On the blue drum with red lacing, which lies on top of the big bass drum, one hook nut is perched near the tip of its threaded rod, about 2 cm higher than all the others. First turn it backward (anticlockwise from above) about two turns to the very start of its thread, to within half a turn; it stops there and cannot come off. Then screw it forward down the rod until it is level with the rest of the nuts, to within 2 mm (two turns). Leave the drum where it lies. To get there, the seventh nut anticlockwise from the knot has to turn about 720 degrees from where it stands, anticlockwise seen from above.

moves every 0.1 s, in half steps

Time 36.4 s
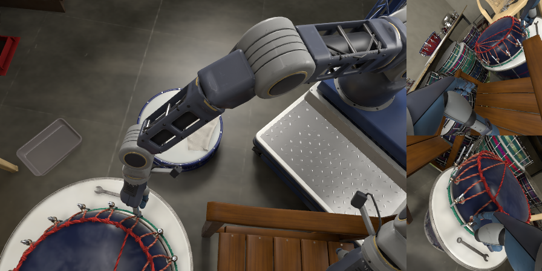C567 R468697290511597522456524413000t527565579i525593602m505534554r492531550e531595324 L564654245500600500576500565080t513510603i518411604m503411605r489410602e621539288

R487498506
R487498510
R492498514
R498498516i499498501
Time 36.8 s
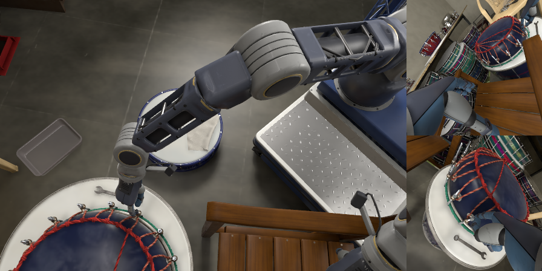C567 R465697291511597522456524413000t527565579i524595601m505534554r492531550e530597325 L564654245500600500576500565080t513510603i518411604m503411605r489410602e621539288

R505498515i499497501
R512498513i500497501
R514498508i501497501
R516498502
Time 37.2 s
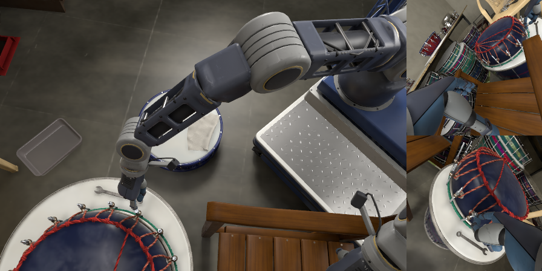C567 R466697294511597522456524414000t527565579i522592602m505534554r492531550e530594327 L564654245500600500576500565080t513510603i518411604m503411605r489410602e621539288

R517498494i502499500
R515498489e510492487
R510498487i502502499
R503496486
